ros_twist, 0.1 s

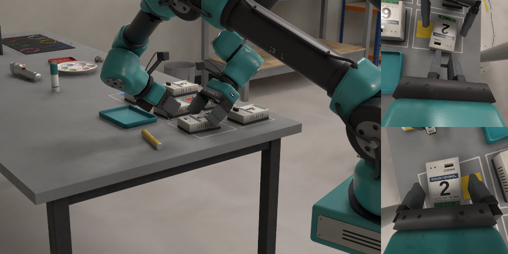R 652 -98 38, 28 68 -68, 92 -39 -1, 94. L 686 0 79, -27 -73 -63, -94 34 0, 17. Camera -308 1214 563, 57 -75 -33, -79 -61 0

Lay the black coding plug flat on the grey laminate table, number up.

right_twist: {linear: {x: 0.000, y: -0.002, z: 0.040}, angular: {x: 0.00, y: 0.00, z: 0.00}}
right_gripper: {position: 0.094}
left_twist: {linear: {x: 0.010, y: 0.190, z: -0.021}, angular: {x: -0.15, y: 0.02, z: 0.17}}
left_gripper: {position: 0.014}
